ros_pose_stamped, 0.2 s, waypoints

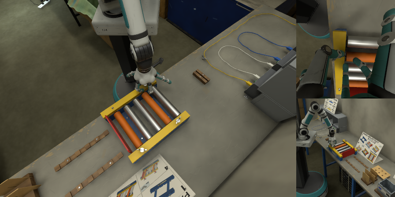R 391 176 106, 0 0 -100, 99 -14 0, 37, tips 0 -19 142, 113 -36 129, 18 24 147, -17 24 147, -112 -36 129. Camera 758 256 721, -43 -10 -90, -9 99 -7
pose: {position: {x: 0.3913, y: 0.1761, z: 0.1060}, orientation: {x: 0.755, y: 0.655, z: -0.002, w: 0.000}}
gripper: {position: 0.0367}
thumb: {thumb_x: 0.0000, thumb_y: -0.0194, thumb_z: 0.1423}
index: {index_x: 0.1129, index_y: -0.0364, index_z: 0.1289}
middle: {middle_x: 0.0176, middle_y: 0.0243, middle_z: 0.1469}
ring: {ring_x: -0.0174, ring_y: 0.0241, ring_z: 0.1466}
little: {little_x: -0.1125, little_y: -0.0362, little_z: 0.1291}

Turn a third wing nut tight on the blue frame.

pose: {position: {x: 0.3914, y: 0.1740, z: 0.1134}, orientation: {x: 0.751, y: 0.660, z: 0.001, w: 0.001}}
gripper: {position: 0.0291}
thumb: {thumb_x: 0.0000, thumb_y: -0.0088, thumb_z: 0.1360}
index: {index_x: 0.1126, index_y: -0.0363, index_z: 0.1291}
middle: {middle_x: 0.0176, middle_y: 0.0244, middle_z: 0.1468}
ring: {ring_x: -0.0175, ring_y: 0.0242, ring_z: 0.1466}
little: {little_x: -0.1117, little_y: -0.0364, little_z: 0.1299}
